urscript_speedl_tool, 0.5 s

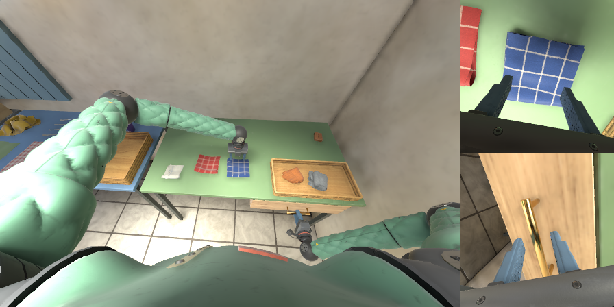R 403 969 276, 6 34 94, 3 -94 34, 38. L 42 770 554, 0 100 0, 100 0 -3, 69. Base. Head 0 52. Camera 1667, 0 79 61, 100 0 0

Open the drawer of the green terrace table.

speedl(in_tool([0.000, -0.001, 0.027, 0.00, 0.00, -0.01]), a=5) # right
rq_move(177) # right
speedl(in_tool([0.000, 0.000, 0.000, 0.00, 0.00, 0.00]), a=5) # left
rq_move(96) # left
set_base([0.000, 0.000, 0.000])
set_head([0.00, 0.00])
